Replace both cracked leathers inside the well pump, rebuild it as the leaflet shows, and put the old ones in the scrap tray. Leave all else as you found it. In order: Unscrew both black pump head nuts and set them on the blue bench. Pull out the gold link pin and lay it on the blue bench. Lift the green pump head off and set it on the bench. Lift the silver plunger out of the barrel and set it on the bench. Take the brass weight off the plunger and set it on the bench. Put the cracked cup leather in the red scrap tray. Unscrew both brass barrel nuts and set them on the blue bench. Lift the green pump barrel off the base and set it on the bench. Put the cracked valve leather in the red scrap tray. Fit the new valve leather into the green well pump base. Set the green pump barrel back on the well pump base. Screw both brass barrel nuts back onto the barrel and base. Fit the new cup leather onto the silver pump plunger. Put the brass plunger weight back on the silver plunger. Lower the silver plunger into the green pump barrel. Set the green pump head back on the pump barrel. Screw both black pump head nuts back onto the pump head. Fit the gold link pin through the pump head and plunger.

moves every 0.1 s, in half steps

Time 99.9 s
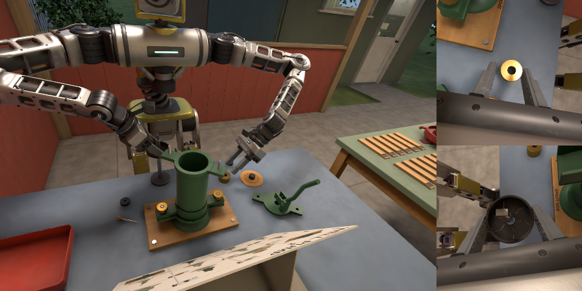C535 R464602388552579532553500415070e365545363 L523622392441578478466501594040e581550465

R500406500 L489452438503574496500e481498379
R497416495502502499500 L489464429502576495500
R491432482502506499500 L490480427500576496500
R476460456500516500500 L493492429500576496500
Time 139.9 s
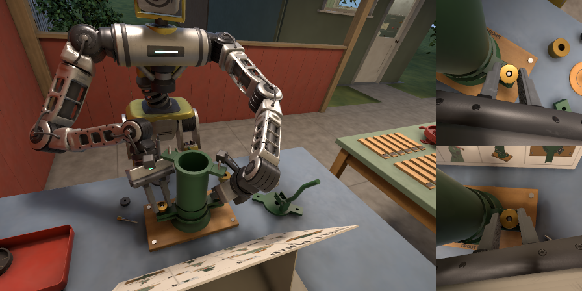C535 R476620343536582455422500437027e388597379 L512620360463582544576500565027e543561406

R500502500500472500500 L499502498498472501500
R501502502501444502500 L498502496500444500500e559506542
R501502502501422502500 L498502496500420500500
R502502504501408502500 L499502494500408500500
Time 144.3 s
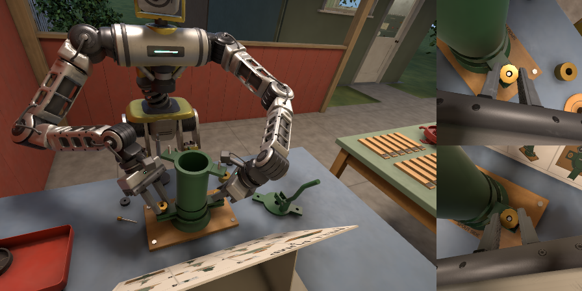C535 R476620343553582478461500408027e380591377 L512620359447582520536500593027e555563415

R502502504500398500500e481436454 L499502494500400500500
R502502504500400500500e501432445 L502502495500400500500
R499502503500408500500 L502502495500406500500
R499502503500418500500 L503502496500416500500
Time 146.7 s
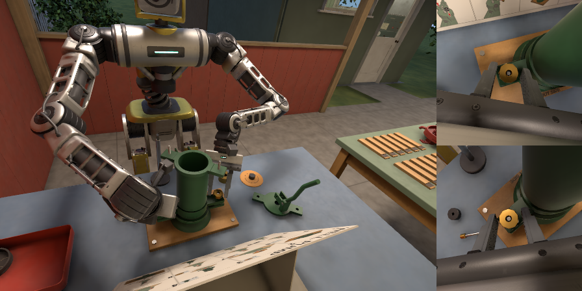C535 R475620345512582555597500478038e414571358 L512620358489582444402500519038e564582442

R502500499502594499500 L496498500500594500500e554416509
R504498498502586499500 L498498501500588500500e543408487
R504500498500582500500 L501498502500580500500e524424477
R503500496500578500500 L501498502500576500500
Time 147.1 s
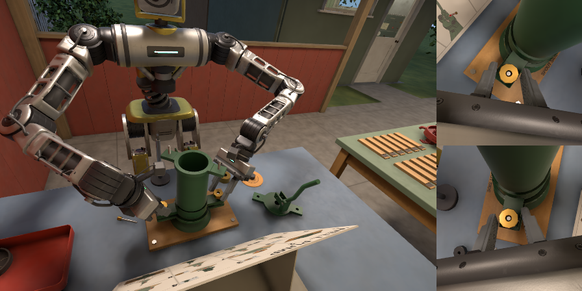C535 R476620344543582537565500424038e393576361 L512620358459582461431500573038e572565441

R502498499502574499500 L499498503500576500500
R501500497502578499500 L497502504500580500500
R501502497500588500500e448528538 L497502504500590500500
R502502499500598500500e473562557 L497500504500600500500
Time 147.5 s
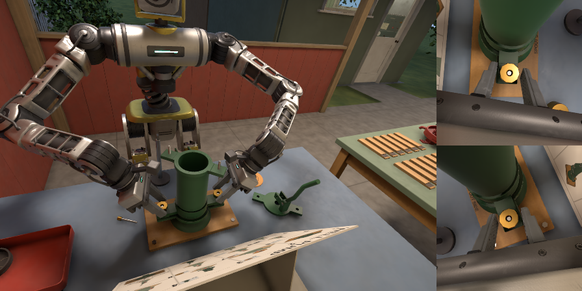C535 R476620344557582505510499401038e380580368 L512620359444582493487500599038e568565432

R501500497502604499500e506590573 L497498504500606500500
R499500494502608499500e530586568 L500498504500606500500
R496500493500606500500 L503500505500604500500e413478408
R497500495498600501462 L503502505500598500462
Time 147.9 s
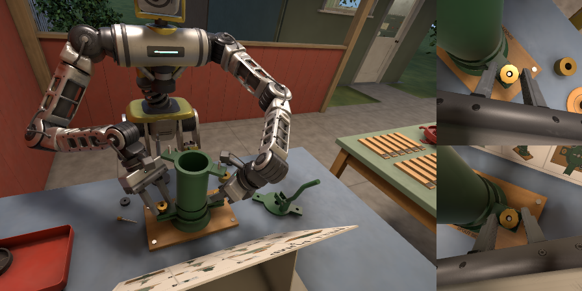C535 R476620343545582464438500421038e384597381 L512620360453582534560500580038e552563413

R498500496500570500500 L503500501499568498500
R500500500500530500500 L503502501499530498500
hold
hold
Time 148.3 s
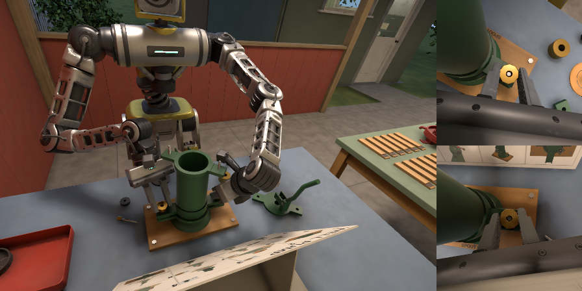C535 R476620343537582455422500437028e390601384 L512620360462582544576500565027e543561406

R500500500501480502500 L499502498499480498500
R502500499501450502500 L498502496499450498500e554504535
R503502501500422500500 L498502496499420498500
R502502504500402500500 L499502494499402498500
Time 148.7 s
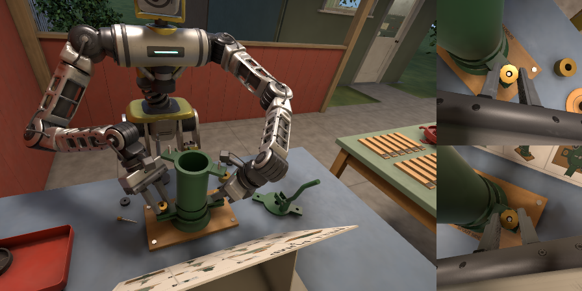C535 R476620343551582474455500411027e384596380 L512620360448582524542500591027e553562413

R500502504498396501500 L499502494500394500500
R500502504498394501500e493440447 L502502495500394500500e573502591
R499502503500400500500e513436442 L502502495500400500500
R496502502500412500500 L503502496501412502500
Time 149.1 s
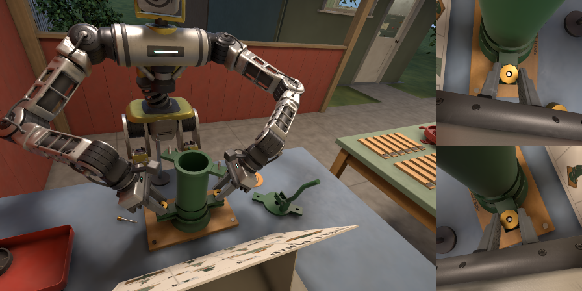C535 R476620344555582517528500404027e381584369 L512620358446582482469500595027e569563432

R496502502498422501500 L503502496501420502500
R496502502498424501500 L504502498500424500500
R496502500498424501500 L502502499500424500500e507522532
R496502500498424501500 L502502499500426500500e491560531
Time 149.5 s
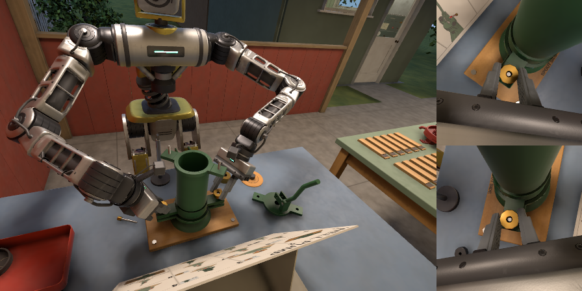C535 R476620345538582544575500434027e394579363 L512620358464582455422501563027e573563440

R496502500498420501500 L502502499500422500500e472586525
R495502498497410499500 L502502499500410500500e454598512
R495502498497408499500 L503502501499408503500
R496502497497428499500 L503502501499426503500
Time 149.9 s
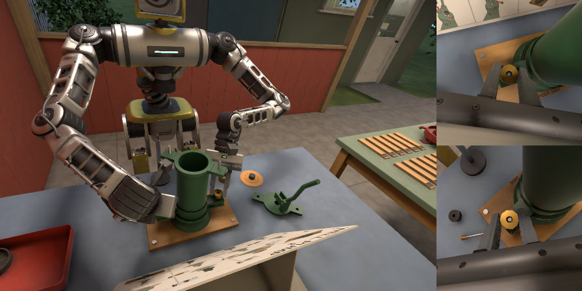C535 R475620345504582558600500492027e414572358 L513620357497582442400501505027e565581442

R498502496497454499511 L501502502501452502511
R498502496497478499500 L499502503501476502500
R500500500500492500500
hold
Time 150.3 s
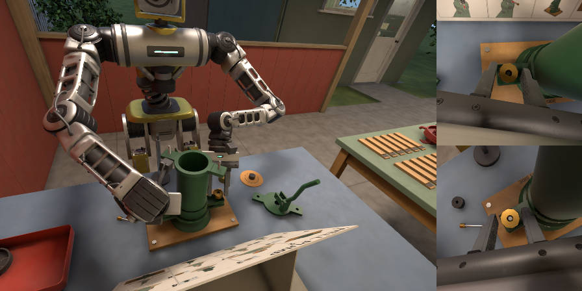C535 R475620345496582558600500507038e421569359 L513620358506582443401500489038e560585440

R502500499500514500500 L500500500500514500500
R504502498497552499500 L499502498502552499500
R504502498499586498500 L496502500502586499500
R502500499500592500500e391536511 L496500502500594500500e553426516
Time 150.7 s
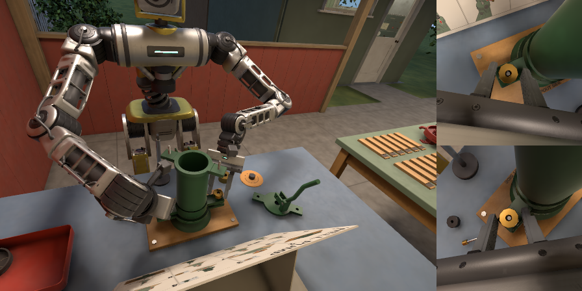C535 R475620344520582553594500465038e410574359 L512620358482582446405500532038e566580443

R503498501502586499500 L496498502498588501500e546408492
R504500498502582499500 L500498500498582501500e531410477
R503502496502580499500 L501498502500576500500e512440471
R503500496500576500500 L501498502500574500500
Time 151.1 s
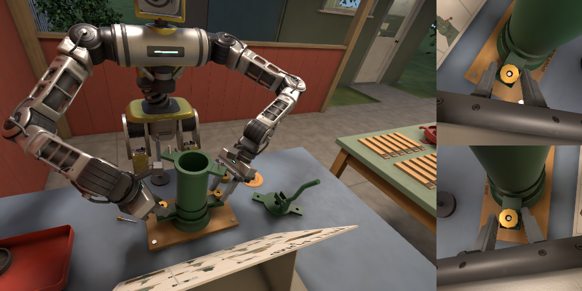C535 R476620344547582533558500418038e391579363 L512620358455582465439501579038e573563440

R502498499500576500500 L497500504500578500500
R502500499502584499500e451532541 L497500504500586500500
R501502497502594499500e475566565 L498500505502598499500
R500502496502604499500e498576571 L498500505500604500500
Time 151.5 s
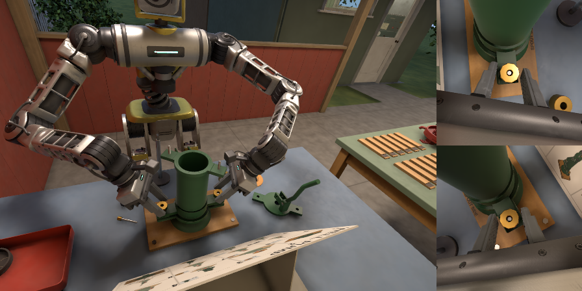C535 R476620343557582498497500400038e381588373 L512620359443582500500500600038e567564429

R499500494500608500500 L498500505500608500500
R499500494500606500500 L500500504500606500500
R497500495500602500500e558550540 L502500504500602500500
R498500496500580500462 L504502503499580498462
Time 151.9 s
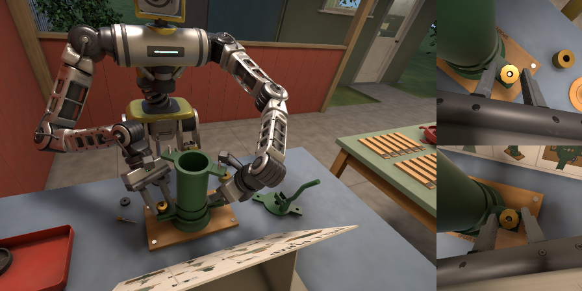C535 R476620343541582460430500429033e387600383 L512620360457581539568501573038e549562410

R499500498500542500500 L503500501499540498500
L504500500499512498500
R500500500500502500500
R500500500500486500500 L499500498499486498500
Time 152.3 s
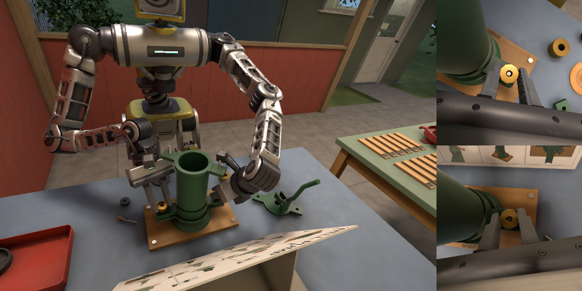C535 R476620343537582455423500437027e392602386 L512620360462582543575500566027e543561406

R500500500500458500500 L499500498499458498500
R501502502501430502500 L498502496500430500500e572506553
R502502504501408502500 L497502495500408500500
R502502504500396500500 L499502494500394500500
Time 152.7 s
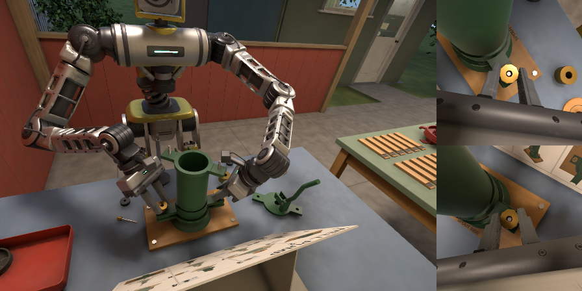C535 R476620343554582482468500405027e383595380 L512620359446582517530500596027e556562416

R500502504500392500500e487440444 L499502494500390500500
R500502504500396500500e508436437 L502502495500396500500
R499502503500408500500 L502502495500408500500
R498502501498420501500 L503502496500418500500
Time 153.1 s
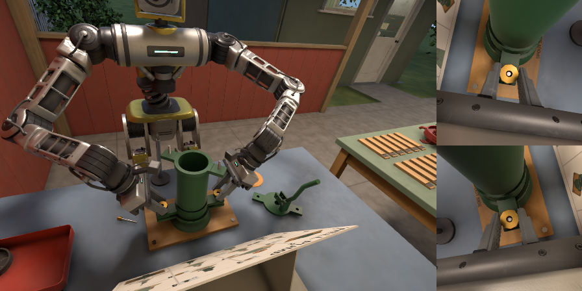C535 R476620344553582523539500408027e384584369 L512620358449582476458500591027e570563434

R498502501498424501500 L501502497498424501500
R498502501500424500500 L501502497499424503500e510516533
R497502499498424501500 L502502499501424502500e495548530
R497502499498422501500 L502502499501422502500e477576525
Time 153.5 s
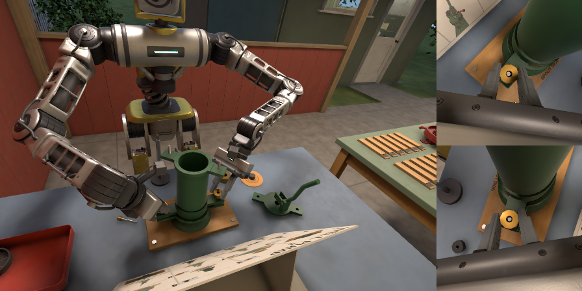C535 R476620345533582548582500443027e398579362 L512620358469582452416501554027e572567442

R496502500498412501500 L502502499500412500500e455598514
R496502500497406499500 L504502500500406500500
R496502497497422499500 L503502501501420502500
R496502497500448500500 L501502502503444501500
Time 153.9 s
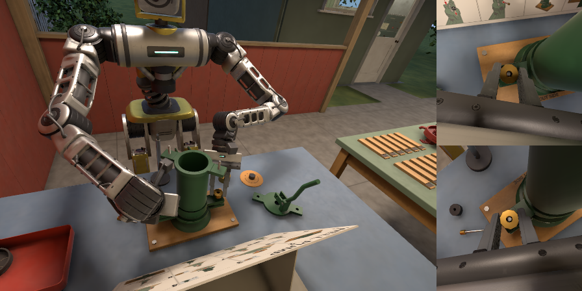C535 R475619345500582558600500500027e418571359 L513619358502581442400500498027e563583441

R499502498498474501500 L501502502503472501500
hold
hold
R501494497499500498500e495490496 L498494501
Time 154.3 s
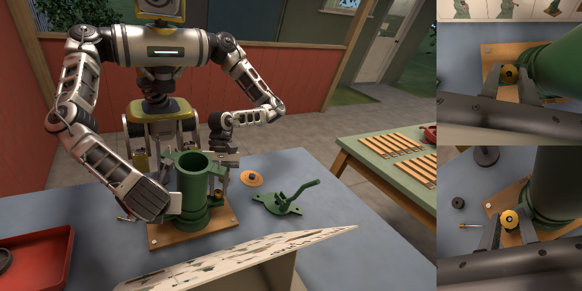C535 R475619345496582557600500507027e422570359 L513619358506581442400500490027e561585440

R499488498e494486492 L498488501
R499480498e491484491 L498482501
R499480498e494486492 L498482501
R499486498 L498486501
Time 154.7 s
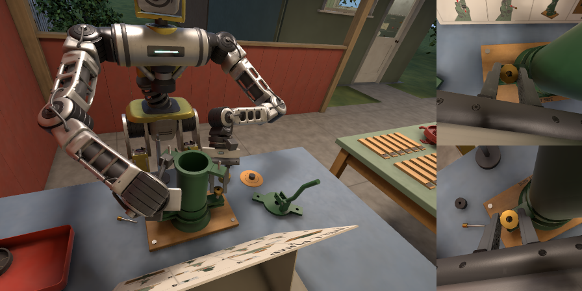C535 R475616344496582557600500507027e420567358 L513616358506582443400500490027e561584439

hold
hold
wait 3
L503500501
hold
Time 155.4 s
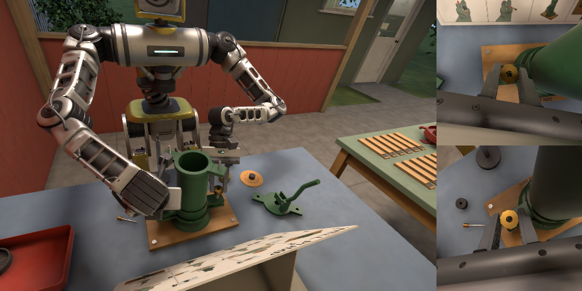C535 R475616344496582557600500507027e420566357 L513616358506582443400500490027e561583439

L502500499
hold
hold
R501490497 L501488506
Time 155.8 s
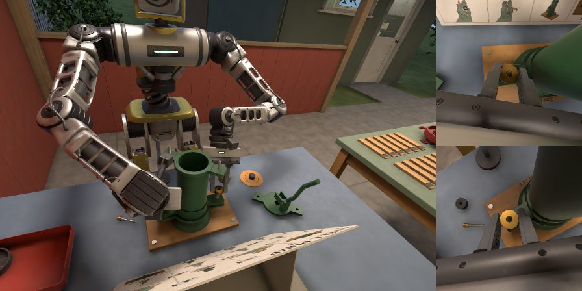C535 R475616344496582557600500507027e420566357 L513616358506582443400500490027e561583439

R499480494500502500500e498484492 L503480514
R497478499500510500500e480480488 L511480521500506500500
R490486507500522500500e457498490 L519492528500516500500
R481498525500540500500e417524500 L535512538500530500500
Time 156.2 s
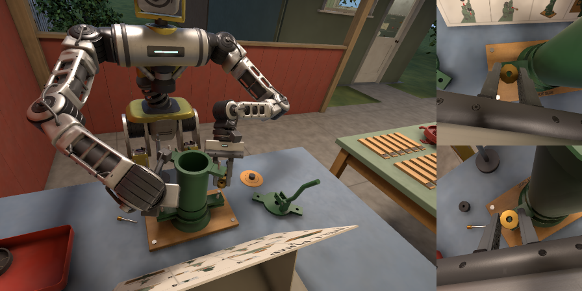C535 R474612344501582557600500499027e415564356 L515612362503582442400500496027e565581443

R471510540500558500500e383538508 L548532550500542500500
R465518547502568499500 L551552557500556500500
R465522549502572499500 L549566556502564499500
R467526546502574499500 L542564548500560500500
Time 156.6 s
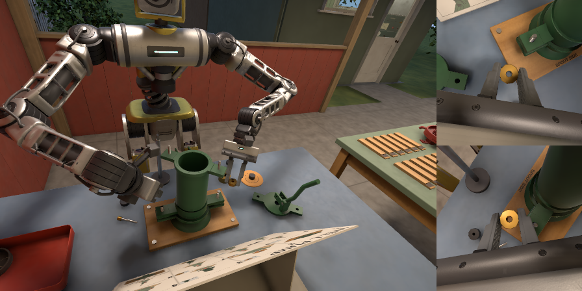C535 R467615354526582550589500454027e389572360 L525623373481582446406500534027e575572463

R469530540502574499500 L532556536498548501500
R471534535502572499500 L520550521500528500500
R472536532500572500500 L510546511
R471538531500572500500 L505536504
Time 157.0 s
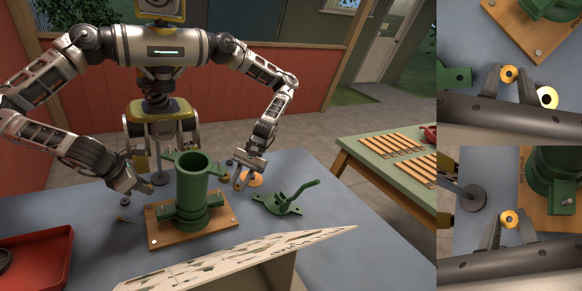C535 R461623362549582529552499415027e367574371 L530634378469582452416500554027e576569468

R470538529502572499500 L501524502499502498500
R473534523502564499500 L500512500
R481530516502552499500 L500504500500500500500
R488534513500530500500
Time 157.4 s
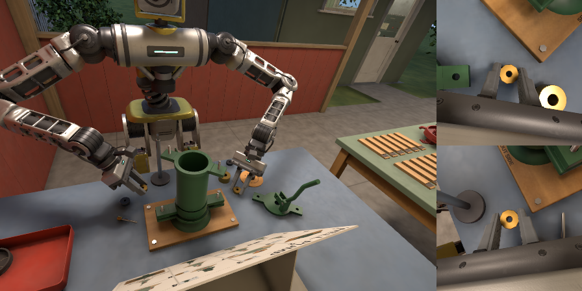C535 R455630367557582505508500400027e355573381 L531637379469582452416501555027e576570468

R491538509
R496532505
R498522501
R500512500
